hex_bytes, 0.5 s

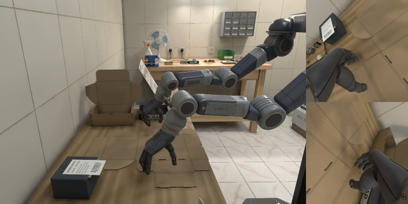R 3 446 996, 20 93 31, -98 21 -1, 42, tips 15 18 124, 21 76 125, 4 76 125, -12 76 122, -28 78 109. L 22 442 633, 21 98 0, 98 -21 1, 75, tips 15 -2 124, 21 -91 126, 4 -92 125, -12 -92 122, -27 -92 108. Base. Camera 1289, 0 32 95, 100 1 0

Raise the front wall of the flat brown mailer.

8567DA94A8008008008FC80080080080080080080080080080080080080080080080C82795D80080080038A800800800800800800800800800800800800800800800800800800
